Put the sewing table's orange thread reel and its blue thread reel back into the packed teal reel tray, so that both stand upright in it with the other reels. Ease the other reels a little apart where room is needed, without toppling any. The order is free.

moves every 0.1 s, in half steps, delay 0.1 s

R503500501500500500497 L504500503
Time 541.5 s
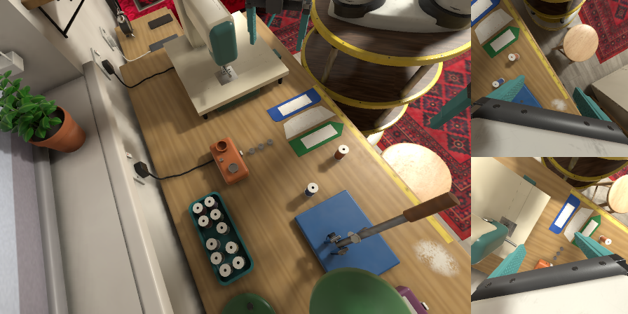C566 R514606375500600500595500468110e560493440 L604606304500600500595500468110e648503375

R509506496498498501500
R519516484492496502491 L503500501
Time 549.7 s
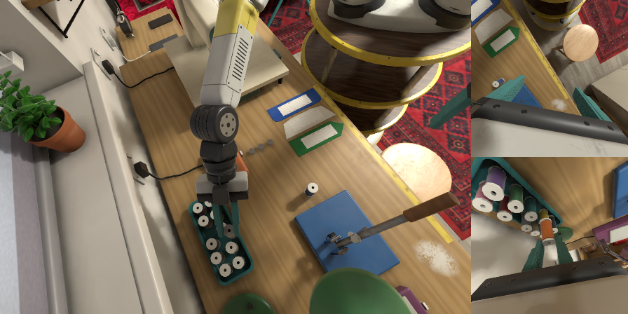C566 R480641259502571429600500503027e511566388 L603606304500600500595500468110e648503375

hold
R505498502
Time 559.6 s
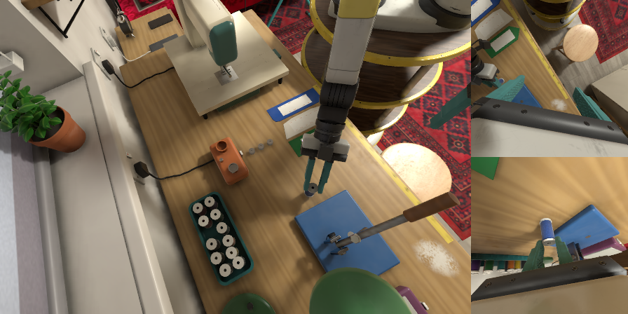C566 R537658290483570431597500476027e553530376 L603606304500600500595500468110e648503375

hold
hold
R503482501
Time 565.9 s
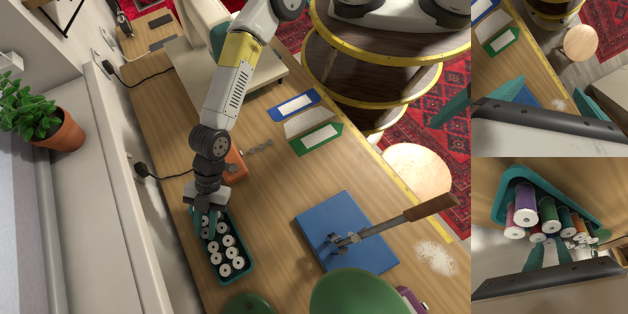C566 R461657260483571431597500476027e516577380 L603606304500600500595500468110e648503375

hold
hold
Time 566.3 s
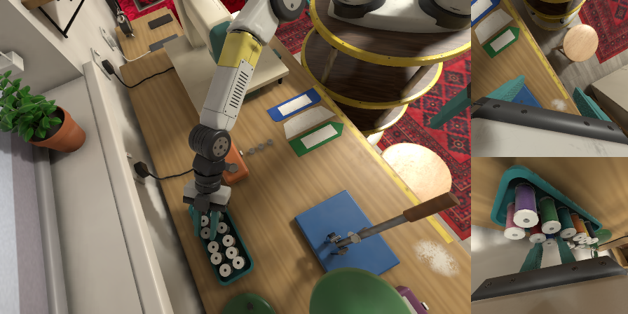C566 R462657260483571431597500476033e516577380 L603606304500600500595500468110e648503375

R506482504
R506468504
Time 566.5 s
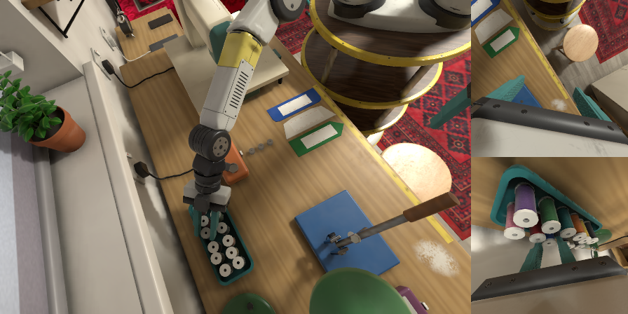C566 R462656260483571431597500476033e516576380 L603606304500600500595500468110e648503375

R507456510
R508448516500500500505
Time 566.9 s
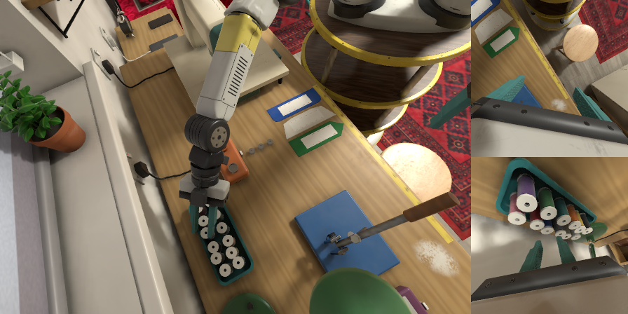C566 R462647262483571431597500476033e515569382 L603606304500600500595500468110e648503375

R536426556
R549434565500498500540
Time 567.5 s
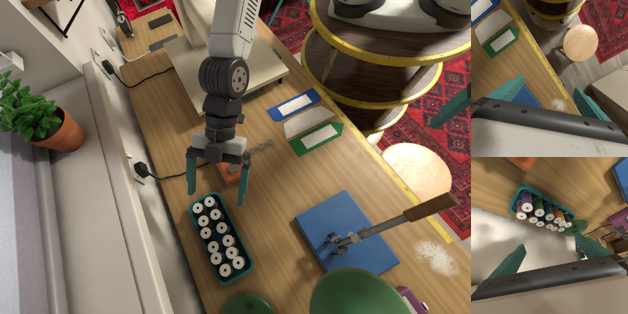C566 R475626281483570431597500476110e519534400 L604606304500600500595500468110e648503375

R514488515 L503502501
R507496505
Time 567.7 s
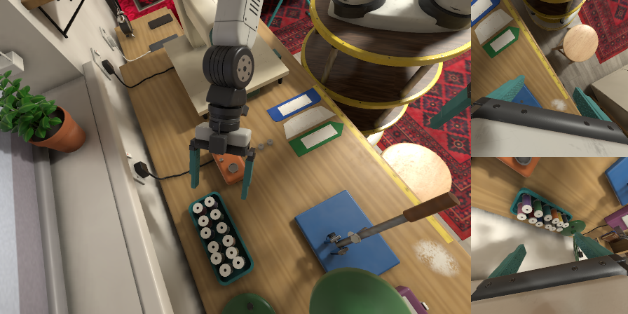C566 R477625283483571431597500476110e520532401 L603606304500600500595500468110e648503375

hold
hold
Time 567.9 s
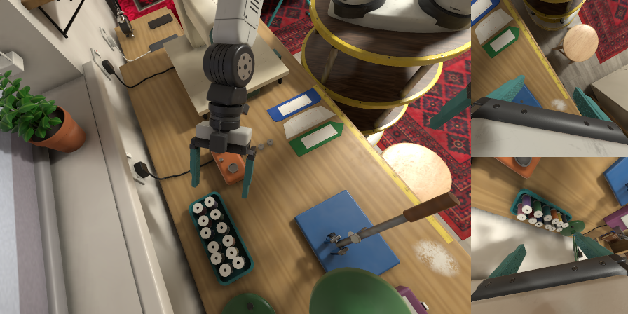C566 R477625283483571431597500476110e520531402 L603606304500600500595500468110e648503375

hold
hold
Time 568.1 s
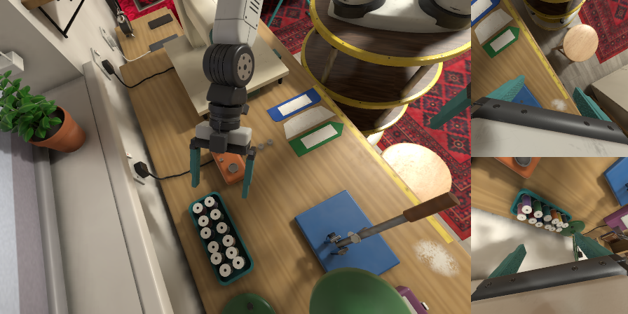C566 R477625283483571432597500476110e520532402 L603606304500600500595500468110e648503375

hold
hold
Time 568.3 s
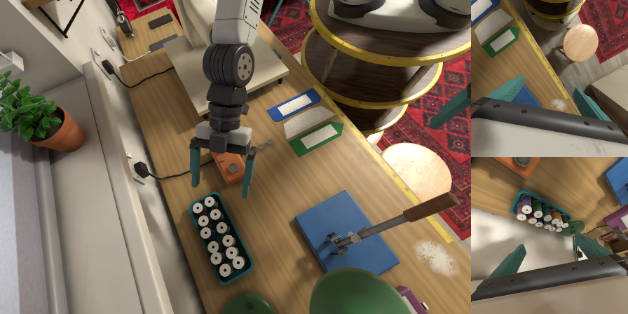C566 R477625283483571432597500476110e520532402 L603606304500600500595500468110e648503375

hold
hold
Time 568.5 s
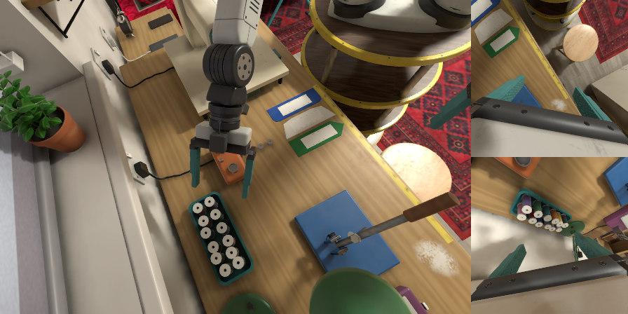C566 R477625283483571432597500476110e520532402 L604606304500600500595500468110e648503375

done
